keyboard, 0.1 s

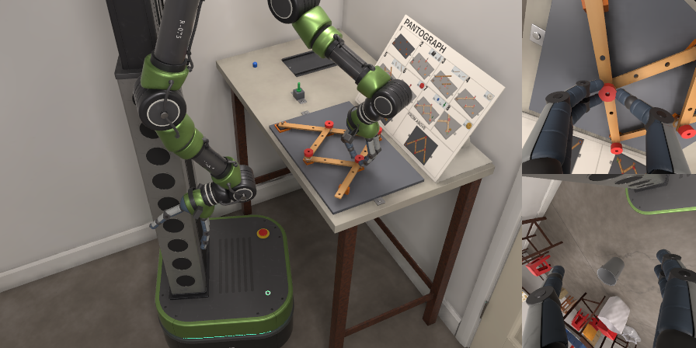R -266 1151 992, -52 85 -14, 85 52 -1, 126, tips 0 -75 146, 12 74 147, -12 74 147. L 227 1016 1133, 0 100 0, -75 0 66, 15, tips 0 17 145, 12 -16 146, -12 -16 146. Base. Camera 1869, -3 69 73, 100 4 0

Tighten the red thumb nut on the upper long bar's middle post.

L> z5 thumb 0 2 0 index 0 -1 0 middle 0 -2 0
